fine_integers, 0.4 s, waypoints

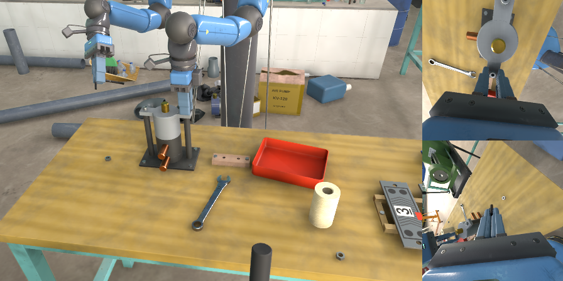R 609 -162 225, 58 34 -74, -18 -84 -52, 5. L 593 125 184, 0 0 -100, -97 -25 0, 20. Base. Camera 1307 555 662, -73 -36 -58, -43 90 -2
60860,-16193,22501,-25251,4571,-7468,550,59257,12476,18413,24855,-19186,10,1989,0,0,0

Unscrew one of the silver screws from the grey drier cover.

60856,-16196,22511,-25250,4572,-7467,0,59270,12450,18431,14431,-27888,-1,1989,-11,-11,-2
